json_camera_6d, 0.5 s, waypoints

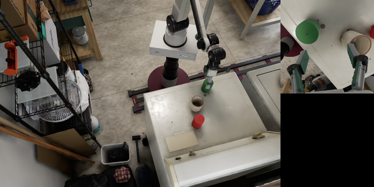R 449 -80 1479, 2 57 82, -11 81 -57, 87. Base. Camera 2375, -4 -47 -88
{"arm": {"position": [0.449, -0.080, 1.479], "rotation": [0.994, 0.078, -0.080, -0.109, 0.814, -0.570], "gripper": 0.087}, "base": [0.000, 0.000, 0.000]}

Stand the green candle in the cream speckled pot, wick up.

{"arm": {"position": [0.485, -0.106, 1.518], "rotation": [0.996, 0.048, -0.073, -0.077, 0.878, -0.473], "gripper": 0.087}, "base": [0.000, 0.000, 0.000]}
